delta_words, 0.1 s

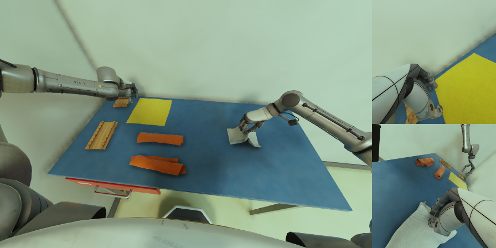R 326 534 394, 0 100 0, -100 0 8, 1, tips 18 46 132, 24 62 135, 7 63 134, -11 60 132. L -333 506 630, 0 100 -1, -10 -1 -99, 43, tips 14 -21 134, 25 -80 135, 7 -80 135, -12 -81 132. Base. Head 6 50. Camera 736, 0 77 64, 100 0 0

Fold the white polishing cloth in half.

R up 3 tipaway 0 close 1t500508497i499494498m500497499r500499500 L open 1t500500500i500500500m500500500r500500500 B500500500 E500500
